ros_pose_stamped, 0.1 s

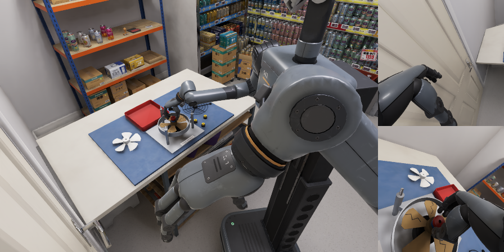R 467 -446 132, 0 2 -100, 89 -45 -1, 36, tips 17 20 123, 26 73 124, 6 73 124, -13 41 66. L 429 416 615, 0 0 -100, -100 0 0, 96, tips 17 13 122, 29 -106 123, 6 -107 125, -18 -107 121. Base. Camera 459 601 946, -6 -76 -65, -99 12 -5
right_pose: {position: {x: 0.4669, y: -0.4458, z: 0.1316}, orientation: {x: -0.853, y: -0.523, z: -0.007, w: 0.008}}
right_gripper: {position: 0.0364}
right_thumb: {thumb_x: 0.0170, thumb_y: 0.0201, thumb_z: 0.1232}
right_index: {index_x: 0.0259, index_y: 0.0728, index_z: 0.1241}
right_middle: {middle_x: 0.0056, middle_y: 0.0733, middle_z: 0.1241}
right_ring: {ring_x: -0.0131, ring_y: 0.0406, ring_z: 0.0665}
left_pose: {position: {x: 0.4286, y: 0.4158, z: 0.6152}, orientation: {x: -0.707, y: 0.707, z: 0.000, w: 0.000}}
left_gripper: {position: 0.0960}
left_thumb: {thumb_x: 0.0169, thumb_y: 0.0127, thumb_z: 0.1219}
left_index: {index_x: 0.0291, index_y: -0.1060, index_z: 0.1235}
left_middle: {middle_x: 0.0056, middle_y: -0.1069, middle_z: 0.1246}
left_ring: {ring_x: -0.0180, ring_y: -0.1070, ring_z: 0.1210}
base: {forward: 0.0000, left: 0.0000, turn_left: 0.000}

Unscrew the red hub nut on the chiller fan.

right_pose: {position: {x: 0.4678, y: -0.4463, z: 0.1319}, orientation: {x: -0.954, y: -0.300, z: -0.004, w: 0.004}}
right_gripper: {position: 0.0361}
right_thumb: {thumb_x: 0.0172, thumb_y: 0.0203, thumb_z: 0.1232}
right_index: {index_x: 0.0262, index_y: 0.0734, index_z: 0.1241}
right_middle: {middle_x: 0.0056, middle_y: 0.0729, middle_z: 0.1240}
right_ring: {ring_x: -0.0133, ring_y: 0.0402, ring_z: 0.0660}
left_pose: {position: {x: 0.4293, y: 0.4159, z: 0.6149}, orientation: {x: -0.707, y: 0.707, z: 0.000, w: 0.000}}
